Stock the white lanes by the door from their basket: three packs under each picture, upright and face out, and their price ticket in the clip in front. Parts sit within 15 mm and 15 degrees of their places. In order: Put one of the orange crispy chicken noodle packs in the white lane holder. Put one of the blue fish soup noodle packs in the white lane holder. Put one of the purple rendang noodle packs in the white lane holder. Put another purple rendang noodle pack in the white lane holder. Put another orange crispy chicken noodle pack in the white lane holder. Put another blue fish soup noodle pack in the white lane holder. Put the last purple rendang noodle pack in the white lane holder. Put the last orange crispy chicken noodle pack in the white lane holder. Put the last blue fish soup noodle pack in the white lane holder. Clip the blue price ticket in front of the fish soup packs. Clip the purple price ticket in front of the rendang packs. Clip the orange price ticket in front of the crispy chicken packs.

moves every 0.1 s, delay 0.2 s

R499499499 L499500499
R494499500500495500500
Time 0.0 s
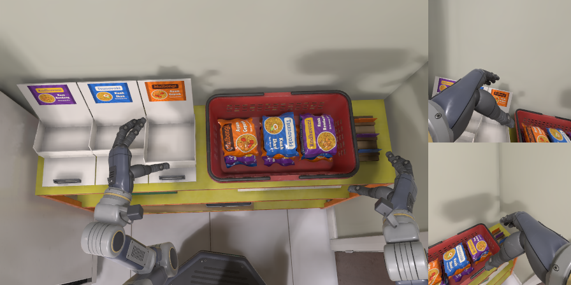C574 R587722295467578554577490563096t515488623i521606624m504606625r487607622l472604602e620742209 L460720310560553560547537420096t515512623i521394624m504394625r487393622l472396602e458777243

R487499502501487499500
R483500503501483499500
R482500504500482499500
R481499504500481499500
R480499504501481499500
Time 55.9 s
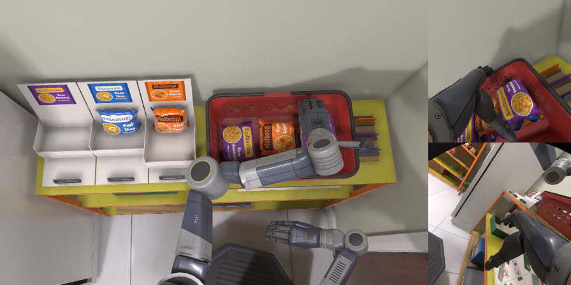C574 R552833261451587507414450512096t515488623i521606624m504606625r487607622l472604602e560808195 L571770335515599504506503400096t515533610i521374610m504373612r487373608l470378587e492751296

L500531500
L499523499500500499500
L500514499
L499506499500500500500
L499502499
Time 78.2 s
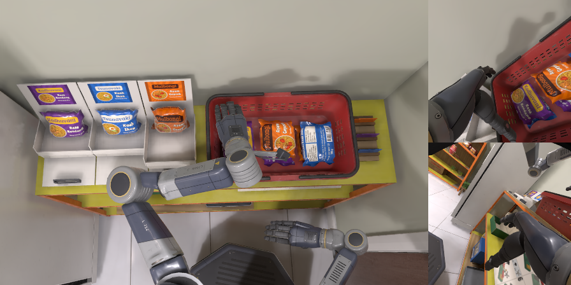C574 R552833261451587507414450512096t515488623i521606624m504606625r487607622l472604602e560808195 L510762329493599510509510401096t515530612i521376612m504376613r488375610l471380589e444744290

L516541506495501499500e510519502
L512539504496500499500e509519501
L508535502
L504532500499500500500
L502528499
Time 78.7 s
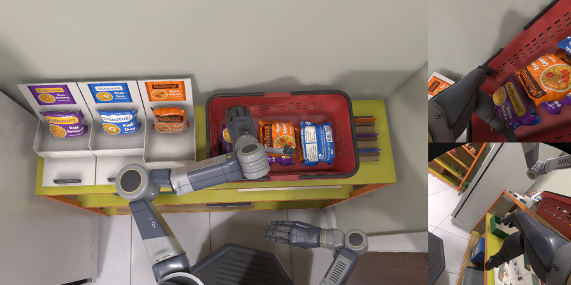C574 R552833261451587507414450512096t515488623i521606624m504606625r487607622l472604602e560809195 L518783332493600500508501400096t515532610i522374610m504374612r488373608l470378587e448750291

L500521499
L500514499
L500506499
L500501499
hold
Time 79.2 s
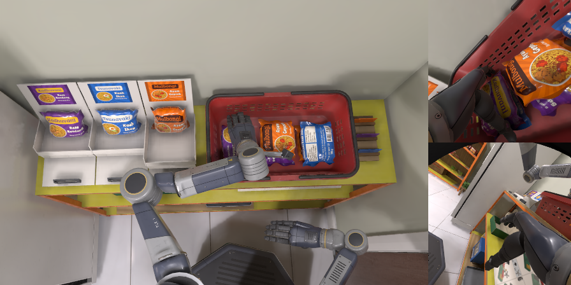C574 R552833261451587507414450512096t515488623i521606624m504606625r487607622l472604602e560809195 L519797332493600499508500400096t515533610i522374610m504374612r488373608l470378587e448757289

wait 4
Lt500492506i500508507m500509507r500508507l501507507
L500499500t500488508i500511509m500512509r500511509l502510509
L500499501i500512509m500512509r500511509l501510509
L500499502t500492505i500514509m500512508r500513508l501510508
Li500514507m500513505r500513506l500510508
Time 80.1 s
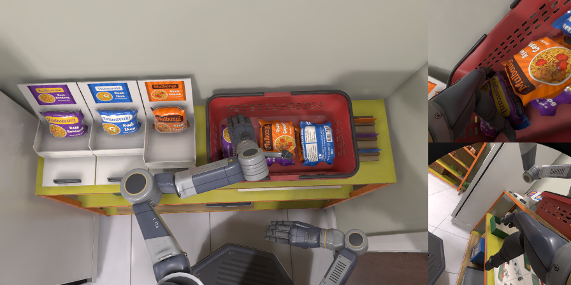C574 R552833261451587507414450512096t515488623i521606624m504606625r487607622l472604602e560809195 L519797333493600499508500400096t515528614i521380616m504380617r488379613l471384593e448758289

L500499501t500495503i500515505m500514503r500514504l500510507
Lt500498501i500504501m500502500r500507501l500506504
L500498500t500495501i499506502m500503501r500507500l500505503e500495501
Lt500486504i499511503m500506501r500508500l500505502
L500498499t500483505i499514504m500509501
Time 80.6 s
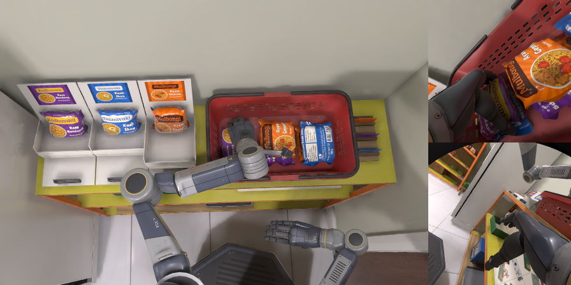C574 R552833261451587507414450512096t515488623i521606624m504606625r487607622l472604602e560809195 L519797334493600499508500400096t515523618i521396624m504396625r488396621l472398604e448757289

L500498499
Lt499488503i500509501m500505500r500505501l500501501
L500499499t499490503i500508501m500505500l500502501
Lt499491502i500508500r500505501
L500498499t499491502i500506500m500505500r500505500l501503501
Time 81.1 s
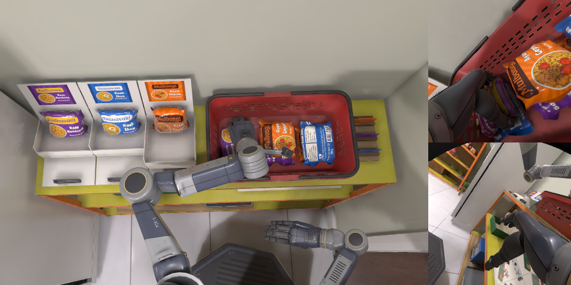C574 R552833261451587507414450512096t515488623i521606624m504606625r487607622l472604602e560808195 L519796334493600499508500400093t516511622i520403626m504401625r488402621l472403606e448756289

Lt499490502i500506500m500505500r500506500l501503501
L500498499t499487504i500511499m500511499r500512500l501509502
Lt499491503i500509499r500512500l500509502
L500498499t499494502i501506499m500507500
L500498499t499496501i501502500r500508500l500504501
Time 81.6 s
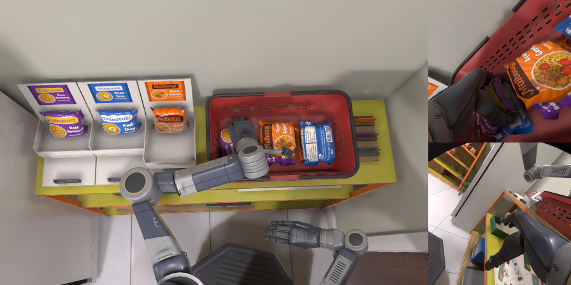C574 R552833261451587507414450512096t515488623i521606624m504606625r487607622l472604602e560808195 L519796334493600499508500400082t516506624i520411626m504407625r488407621l473409608e448756289

L500496498t499497500l500503500
L500494498t499498500i500501500
L501491499
L501488499r500505500l500501500
L500484499r500505500l500501500
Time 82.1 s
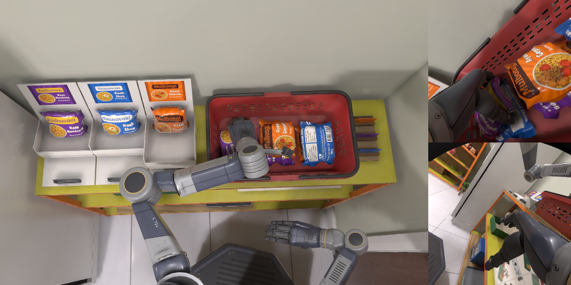C574 R552833261451587507414450512096t515488623i521606624m504606625r487607622l472604602e560808195 L519794334493600499508500400078t517507624i521415625m504413625r487415622l472416609e448755290

L500483499
L500488499
Lt498497501r500500499l500501500
hold
hold
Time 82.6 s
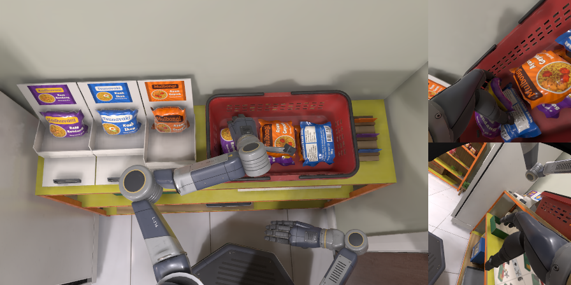C574 R552833261451587507414450512096t515488623i521606624m504606625r487607622l472604602e560808195 L519787334493600499508500400078t517508624i521415625m504414625r487416622l472417609e449752291

hold
Lr500501500
hold
hold
Lr501501500
hold
hold
hold
Lr500501500
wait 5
L501481499
L500462499e504477506
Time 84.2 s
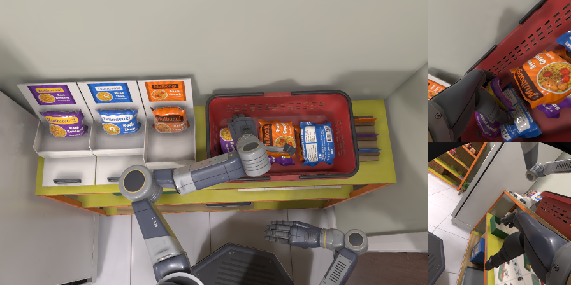C574 R552833261451587507414450512096t515488623i521606624m504606625r487607622l472604602e560808195 L519787334493600499508500400080t516509624i521415625m504413625r488414621l472417609e449752291

L499455499
L495456499501500500500
L485459500503497498500
L472464502505495496500e475480490
L460472503507493494500e460481481
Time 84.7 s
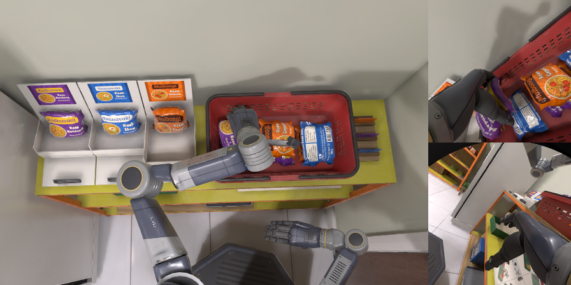C574 R552833261451587507414450512096t515488623i521606624m504606625r487607622l472604602e560809195 L517768334494600501509501400080t516509624i521415625m504413625r488414621l472417609e450743292

L451480503508491492500e456495474
L448485503509490491500e459510471
L448486504509490492500e462515469
L448487504509490492500e465514466
L449488503509490492500e469517465
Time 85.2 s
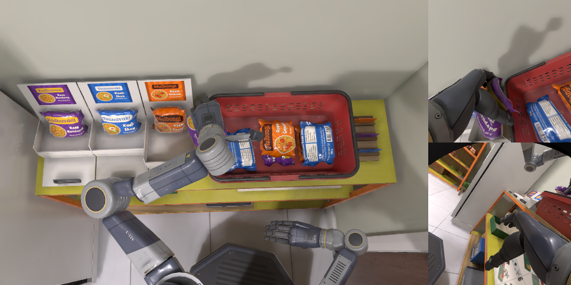C574 R552833261451587507414450512096t515488623i521606624m504606625r487607622l472604602e560809195 L493755337506599515525513404080t516509624i521415625m504413625r488414621l472417609e431739281

L449489503510490492500e475518465
L451491503510489492500e478521465
L453493502510489491500e486528469
L454494502511489491500
L454495503511488491500
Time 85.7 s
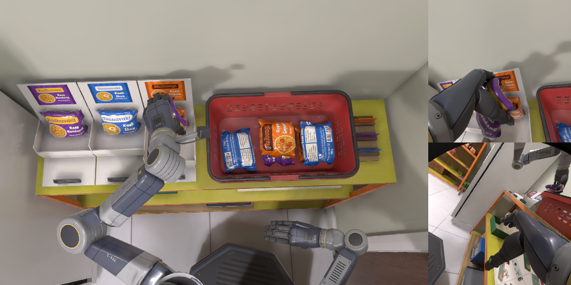C574 R552833261451587507414450512096t515488623i521606624m504606625r487607622l472604602e560809195 L466750340517592535546524415080t516509624i521415625m504413625r488414621l472417609e415748262

L455496502511488491500
L455498502511488490500e499525473
L455499502511489490500
L455499501510489491500
L456500500510488491500e506523481
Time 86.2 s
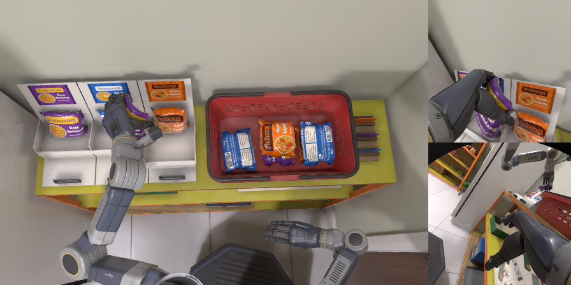C574 R552833261451587507414450512096t515488623i521606624m504606625r487607622l472604602e560809195 L440748342522579557568529433080t516509624i521415625m504413625r488414621l472417609e412764246

L459501499511488491500e508522483
L461502499511488491500e510522486
L463503498511488491500e512521489
L464504497511488491500e513520491
L465505497511489490500e513519493
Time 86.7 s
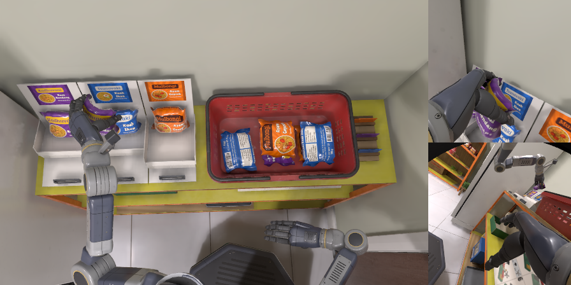C574 R552833261451587507414450512096t515488623i521606624m504606625r487607622l472604602e560809195 L417748343520562576585527455080t516509624i521415625m504413625r488414621l472417609e416777236

L465505497511489490500e513518496
L466505497511488491500e513516498
L466506496511488491500e513514500
L466506496511488491500e512512501
L467507497511488491500
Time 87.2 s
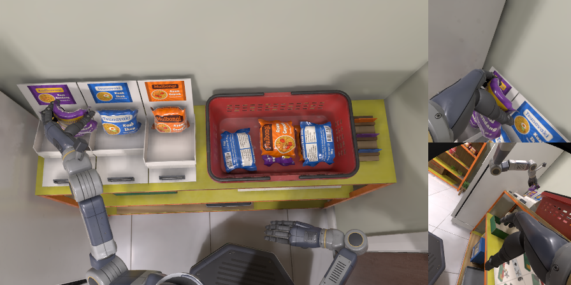C574 R552833261451587507414450512096t515488623i521606624m504606625r487607622l472604602e560809195 L397751343512541590596517480080t515509624i521415625m504413625r488414621l472417609e423787233

L470509497511489490500
L475513498510490491500
L480520498507492494500
L486527499503496497500
L492531499e511510494
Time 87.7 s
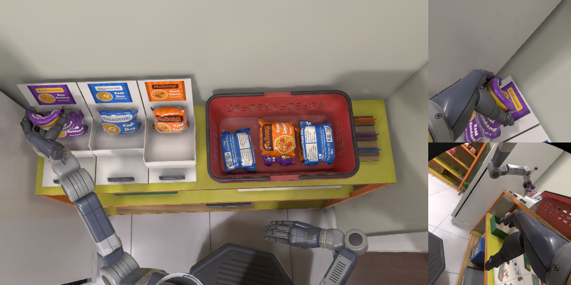C574 R552833261451587507414450512096t515488623i521606624m504606625r487607622l472604602e560809195 L380756342498522597600502501080t515509624i521415625m504413625r488414621l472417609e430793235

L497533500e512510493
L500532499e514510494
L501528499e513509495
L501521498e510507496
L501516497e508505497
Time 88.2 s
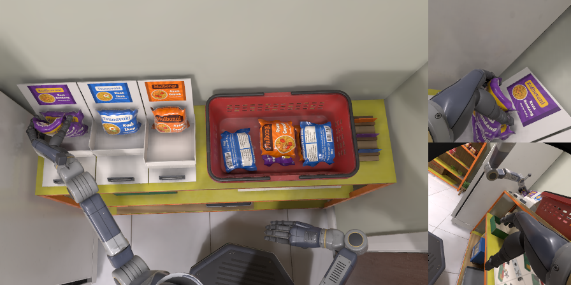C574 R552833261451587507414450512096t515488623i521606624m504606625r487607622l472604602e560809195 L376774342496521598600501504080t515509624i521415625m504413625r488414621l472417609e437799232

L501514497e507504497
L501512497e505503497
L501506498e503502498
Le501501500
hold
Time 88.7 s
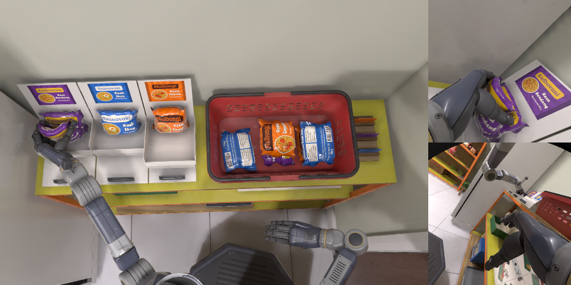C574 R552833261451587507414450512096t515488623i521606624m504606625r487607622l472604602e560809195 L376782341496521598600501504080t516508624i521415625m504413625r488414621l473417609e442802230

hold
hold
L500502499501499499500
hold
hold
hold
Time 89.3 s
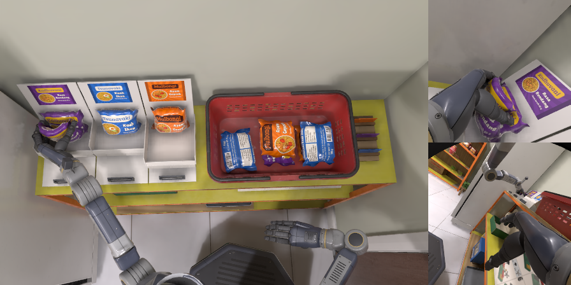C574 R552833261451587507414450512096t515488623i521606624m504606625r487607622l472604602e560809195 L376782341496521598600501504080t516508624i521415625m504413625r488414621l473417609e442802230

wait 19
L501502499t499499500i500497500m500497500r500497500l499497500
L501503500t499509497i500482497m500483497r500484498l499489497
Lt499518491i500468490m500474493r500471493l496473489
L500503501t500520489i500468487m500472491r500469489l495469483
Lt498515490i500479490r500474489l498475483
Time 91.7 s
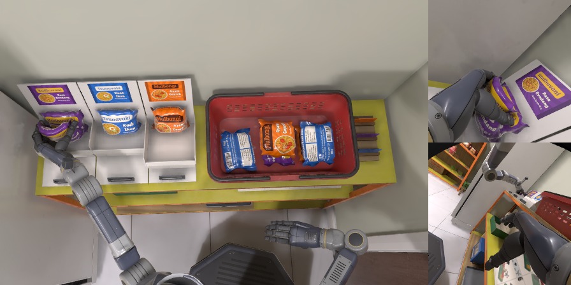C574 R552833261451587507414450512096t515488623i521606624m504606625r487607622l472604602e560809195 L376782342496521598600501504088t516511623i521409625m504408625r488409621l473413608e442802231

L496502499t498507495m500487494r500477489l499486487
L493501498t500501498r501480490l501489488
L491499498r501480488l500489488
L490496497r501481488l500490489
L489492496r501481488
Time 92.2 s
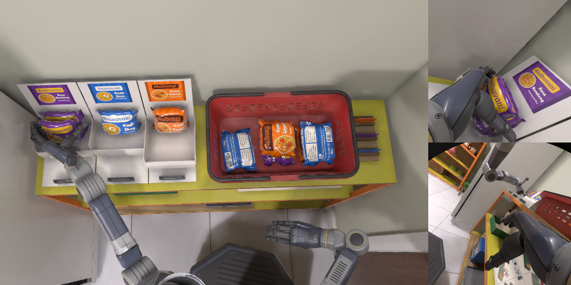C574 R553833261450587507414450512096t515488623i521606624m504606625r487607622l472604602e560809195 L379782344497522598600500503096t514531612i521377612m504377614r487384614l471383592e443802232

L487487494r501482488l501493491
L487481492r502483488
L487472488r504483487
L489467486r501496497e483490494
L491460485r500509507l505491489e479488494
